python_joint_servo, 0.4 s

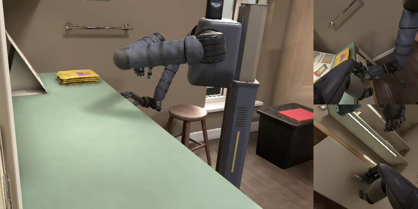R joints 36 54 -103 87 -106 -70 163, 471 -209 69, 77 48 -41, 35 22 91, 31, tips 15 23 124, 21 69 125, 4 70 125, -13 71 121, -27 73 109. L joints 77 -4 -87 110 46 -82 65, 345 -197 255, 0 -1 -100, -67 74 0, 42, tips 15 -18 125, 21 -75 125, 4 -75 125, -13 -75 122, -27 -78 109. Torso joints 574. Base. Camera 188 1356 639, 5 -94 -33, -99 -8 6
right.servo_j([0.633, 0.951, -1.792, 1.518, -1.849, -1.213, 2.839])
right.gripper.move(0.031)
right.move_thumb(0.015, 0.023, 0.124)
right.move_index(0.021, 0.069, 0.125)
right.move_middle(0.004, 0.070, 0.125)
right.move_ring(-0.013, 0.071, 0.121)
right.move_little(-0.027, 0.073, 0.109)
left.servo_j([1.352, -0.067, -1.510, 1.928, 0.809, -1.428, 1.136])
left.gripper.move(0.042)
left.move_thumb(0.015, -0.018, 0.125)
left.move_index(0.021, -0.075, 0.125)
left.move_middle(0.004, -0.075, 0.125)
left.move_ring(-0.013, -0.075, 0.122)
left.move_little(-0.027, -0.078, 0.109)
torso.move(0.574)
base.move(0.000, 0.000, 0.000)

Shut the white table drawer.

right.servo_j([0.645, 0.928, -1.782, 1.502, -1.837, -1.192, 2.839])
right.gripper.move(0.039)
right.move_thumb(0.015, 0.022, 0.124)
right.move_index(0.021, 0.080, 0.127)
right.move_middle(0.004, 0.073, 0.126)
right.move_little(-0.028, 0.073, 0.109)
left.servo_j([1.352, -0.064, -1.510, 1.928, 0.809, -1.426, 1.135])
left.gripper.move(0.043)
left.move_thumb(0.015, -0.018, 0.124)
left.move_index(0.021, -0.076, 0.125)
